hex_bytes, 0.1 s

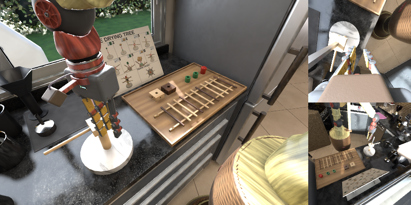R -119 325 263, 5 100 -2, 89 -5 -44, 28. Camera 536, -1 67 75, 100 1 0

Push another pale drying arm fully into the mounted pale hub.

9118BD86F7D98356AFCA4
